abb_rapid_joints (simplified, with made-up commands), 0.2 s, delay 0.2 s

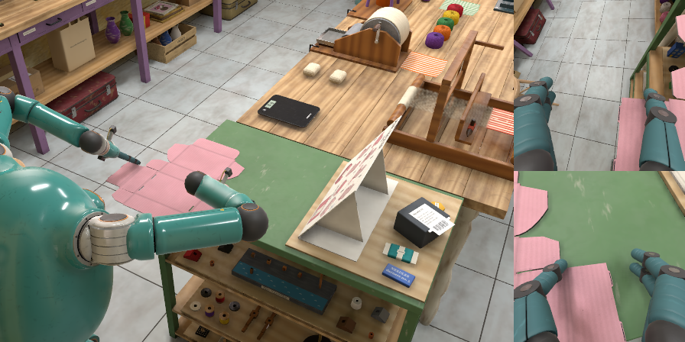R joints 83 62 -81 115 -147 75 -5, 575 -207 873, 68 -13 -72, -6 -99 13, 92, tips 0 -56 146, 12 53 147, -12 53 147. L joints 84 73 -87 124 -147 78 5, 525 288 871, 63 26 -73, 22 -96 -15, 126, tips 0 75 146, 12 -74 147, -12 -74 147. Torso joints 452. Base. Camera -471 -965 2057, 65 42 -63, 56 -83 2
T_ROB_R: MoveAbsJ [83.3,61.7,-80.6,114.7,-147.1,75.1,-4.6], v10, fine, tool0;
T_ROB_R: g_MoveTo 92.5;
T_ROB_R: Set_thumb [0.0,-56.3,145.6];
T_ROB_R: Set_index [11.5,53.3,147.0];
T_ROB_R: Set_middle [-11.5,53.3,147.0];
T_ROB_L: MoveAbsJ [84.1,72.8,-86.8,124.2,-146.9,78.1,5.5], v10, fine, tool0;
T_ROB_L: g_MoveTo 126.1;
T_ROB_L: Set_thumb [0.0,75.3,145.9];
T_ROB_L: Set_index [11.5,-74.0,146.6];
T_ROB_L: Set_middle [-11.5,-74.0,146.5];
Set_torso [451.6];
Set_base [0.0,0.0,0.0];

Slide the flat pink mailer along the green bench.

T_ROB_R: MoveAbsJ [88.3,60.6,-77.6,112.6,-136.5,79.9,-7.7], v200, fine, tool0;
T_ROB_R: g_MoveTo 115.6;
T_ROB_R: Set_thumb [0.0,-68.3,144.5];
T_ROB_R: Set_index [11.5,65.3,147.0];
T_ROB_R: Set_middle [-11.5,65.3,147.0];
T_ROB_L: MoveAbsJ [86.7,76.8,-83.9,126.0,-139.7,77.4,3.4], v200, fine, tool0;
T_ROB_L: Set_thumb [0.0,74.9,146.0];
